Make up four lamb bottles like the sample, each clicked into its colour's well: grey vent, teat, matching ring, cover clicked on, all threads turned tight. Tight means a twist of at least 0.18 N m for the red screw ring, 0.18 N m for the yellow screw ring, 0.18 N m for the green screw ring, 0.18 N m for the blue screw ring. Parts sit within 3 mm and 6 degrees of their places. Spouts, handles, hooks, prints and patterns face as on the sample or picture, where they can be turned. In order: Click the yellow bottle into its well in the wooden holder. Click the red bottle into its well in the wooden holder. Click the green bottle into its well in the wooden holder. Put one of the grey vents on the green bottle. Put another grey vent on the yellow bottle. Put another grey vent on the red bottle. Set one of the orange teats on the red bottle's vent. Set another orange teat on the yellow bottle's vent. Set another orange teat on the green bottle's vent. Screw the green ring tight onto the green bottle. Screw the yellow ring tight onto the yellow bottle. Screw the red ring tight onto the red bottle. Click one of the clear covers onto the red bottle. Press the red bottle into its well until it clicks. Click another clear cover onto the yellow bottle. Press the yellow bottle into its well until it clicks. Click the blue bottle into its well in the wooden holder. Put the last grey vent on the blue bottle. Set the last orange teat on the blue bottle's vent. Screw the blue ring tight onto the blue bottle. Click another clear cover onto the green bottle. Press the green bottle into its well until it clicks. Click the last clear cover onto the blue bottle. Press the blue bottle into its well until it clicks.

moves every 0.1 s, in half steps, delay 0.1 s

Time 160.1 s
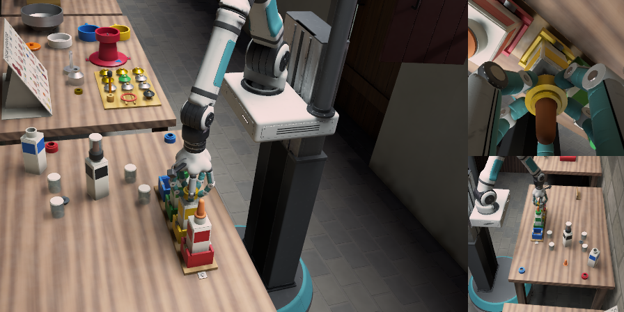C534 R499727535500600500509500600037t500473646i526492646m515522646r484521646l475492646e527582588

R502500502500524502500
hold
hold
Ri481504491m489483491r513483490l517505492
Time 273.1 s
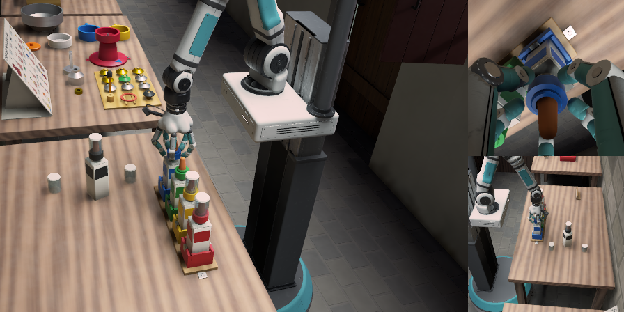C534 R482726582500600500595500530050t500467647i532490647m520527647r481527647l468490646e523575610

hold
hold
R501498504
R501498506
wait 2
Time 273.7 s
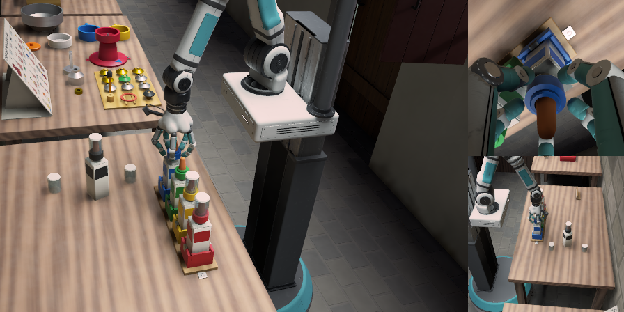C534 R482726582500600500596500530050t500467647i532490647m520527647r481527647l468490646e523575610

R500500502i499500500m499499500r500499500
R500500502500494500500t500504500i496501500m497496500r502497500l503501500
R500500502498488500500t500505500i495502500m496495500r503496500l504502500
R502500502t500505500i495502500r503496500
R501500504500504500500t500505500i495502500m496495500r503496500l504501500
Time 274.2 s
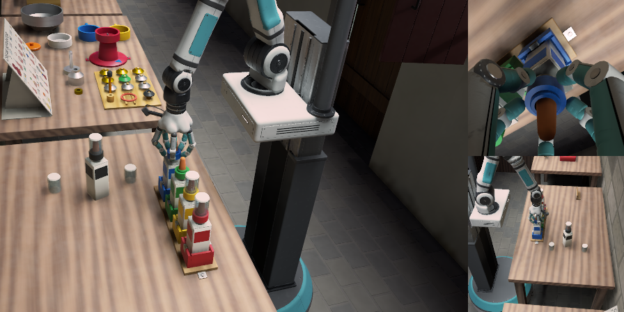C534 R482726582500600500594500534043t500471647i528491647m517523647r482524647l471491646e523575610

R502500502500530500500t500501500i495502500m499499499r501500500l505501500
R502500502500556500500i497501500l500499500
R502502502500580500500t500506497i491503496m493492495r506492496l507502497
R502502502500596500500t500512495i484505492m488485492r510484492l515505493
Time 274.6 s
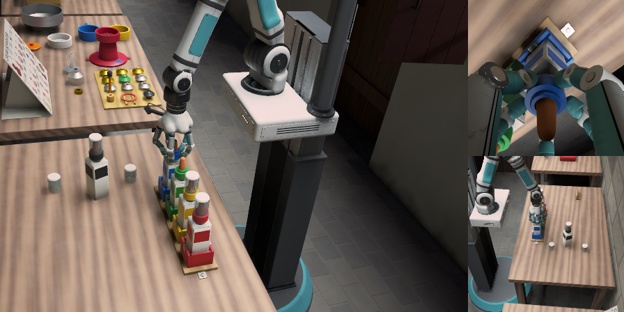C534 R482726582500600500600500505041t500472647i526492648m517523647r483524647l472491647e523575610

R502502502500604500500t500516492i478507487m485481488r513480488l521507489
R500504502500604500500m486482489
R500504502500604500500t500515493i480507489
R500502502500606500500r512481489l520505490
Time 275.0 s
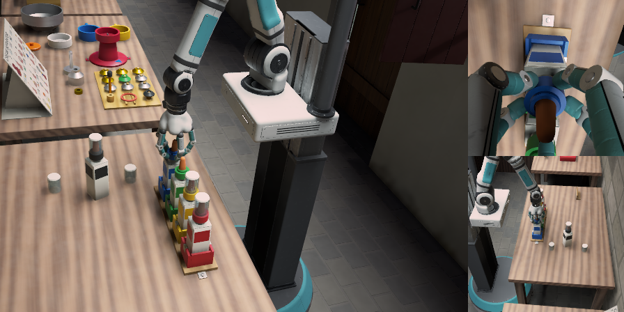C534 R482727582500600500568500427037t500473646i524492646m516521646r484523646l473492646e522575610

R500502502500606500500
R500502502500606500500
R500502502500606500500
R500502502500604500500
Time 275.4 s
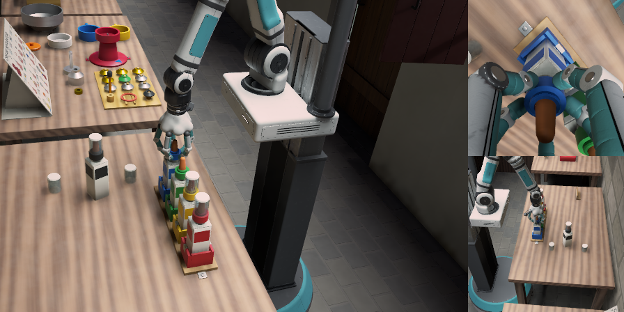C534 R482727582500600500494500400037t500473646i524492646m516521646r484523646l473492646e522575610

R499502504500604500500
R499502504500606500500i481508489m485483489r511481489
R499502504500606500500
R499502504500606500500
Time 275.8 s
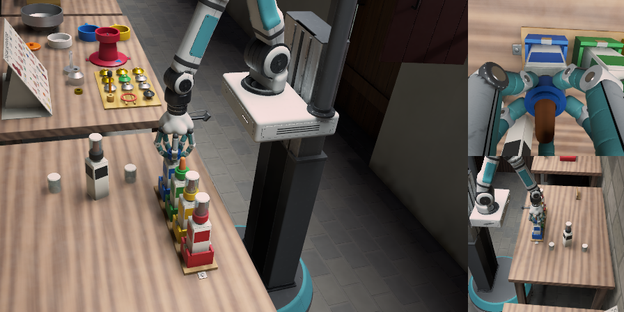C534 R482727582500600500425500434037t500473646i524492646m516521646r484522646l473492646e522575610

R499502504500606500500
R499502504500604500500
R499502504498604500500
R501502504498606500500
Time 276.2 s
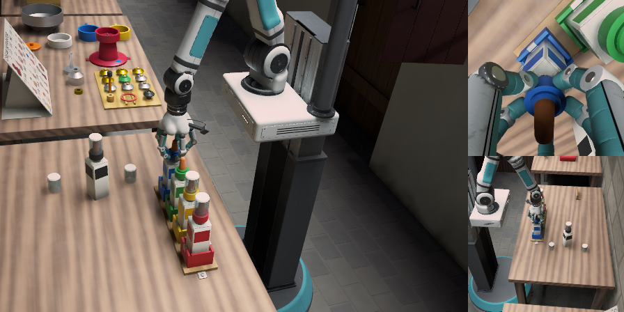C534 R482727581500600500400500508037t500473646i524492646m516521646r484522646l473492646e522575610

R501502504500606498500
R501502504500606498500
R501502504500606500500
R501502504500604500500
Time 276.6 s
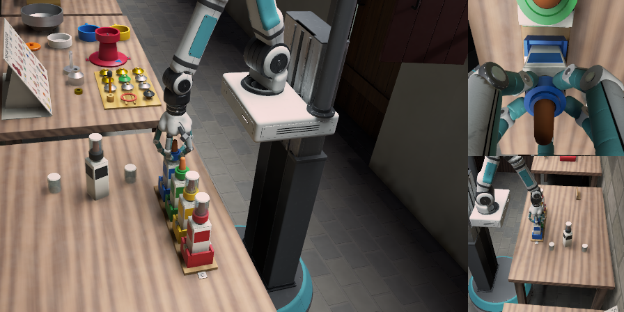C534 R482727581500600500429500571037t500473646i524492646m516521646r484522646l473492646e522575609

R503502505500604500500
R503502505500606500500
R503502505500606500500
R503502505500606500500
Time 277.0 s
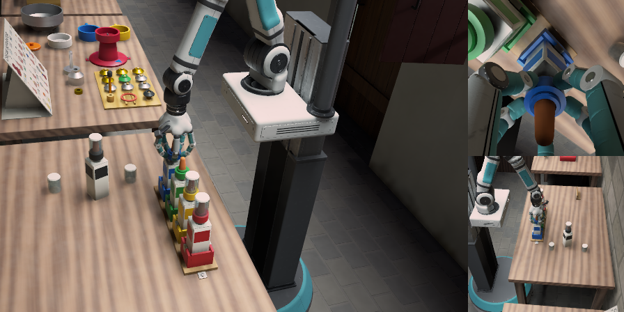C534 R482727582500600500501500600037t500473646i524492646m516521646r484522646l473492646e522575609

R502502502500596500500
R502502502500580500500m486484490l521505490
R502502502498554500500
R502502502498524500500
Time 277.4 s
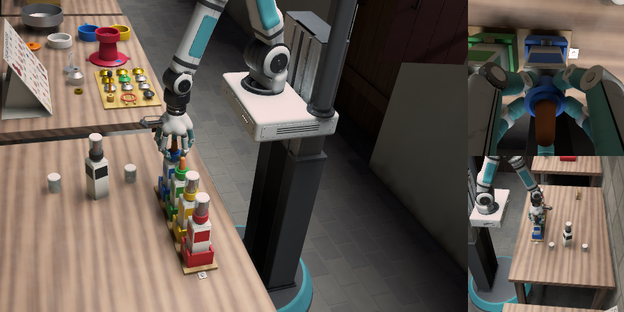C534 R482727582500600500562500578037t500473646i524492646m515521646r484522646l473492646e522575610

hold
hold
R502504502500500500500t500511495i486505493m490488493r508486493l515504493
R502504502500502500500t500503499i496502499m497496499r502496499l504501499
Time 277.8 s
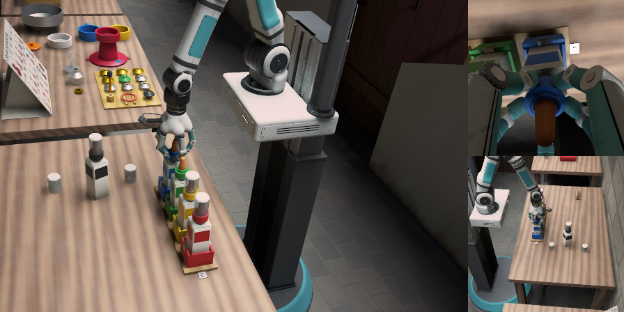C534 R482727582500600500567500574038t500473646i525492646m515521646r483522646l473491646e522575610

R502506502500502500500t500499500i501500500m500501500r500501500l499500500
hold
R502508502500496500500t500499500m500501500r499500500
R502506502500486500500t500499500i501500500r499500500l500499500
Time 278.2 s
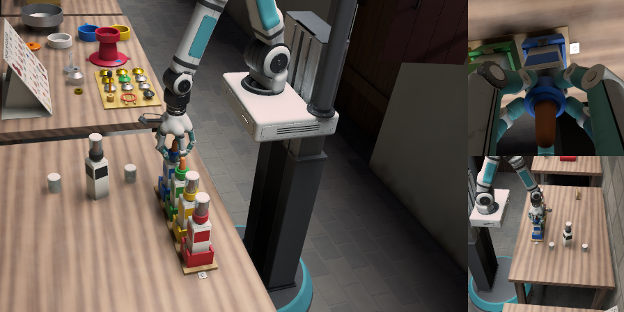C534 R482728582500600500567500575042t500471646i526492646m516523647r482524647l472491646e521576609

R502502502500466500500t500497500i503499500m502502500r498502500l497499500
R502502502500446500500t500496500m503502500r498503500l496499500
R502500502500422500500t500498500i503498500l497499500
R502498502500404500500t500499500m502502500l499500500
